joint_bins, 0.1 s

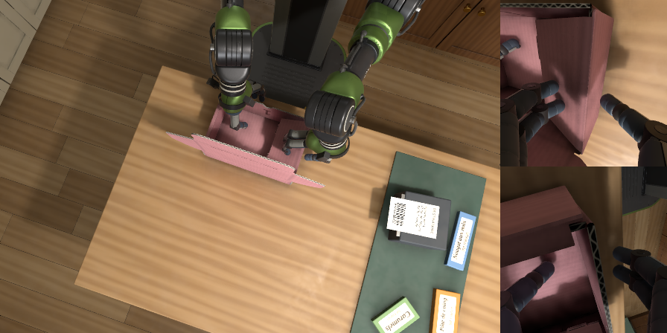R joints -20 -3 105 -5 -70 -144, 455 -45 28, -13 27 -95, -97 15 18, 65, tips 0 -42 146, 12 40 147, -12 41 147. L joints -12 11 98 -20 -105 -83, 535 110 71, 9 -37 -93, 5 93 -36, 42, tips 0 28 146, 12 -36 147, -12 -28 147. Torso joints 731. Base. Camera 767 58 933, -18 -6 -98, -31 95 0

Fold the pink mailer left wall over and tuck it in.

128 128 128 128 128 128 170 128 128 128 128 128 128 128 128 128 122 130 122 117 127 132 80 128 128 128 128 128 128 128 128 128 128 128 128 128
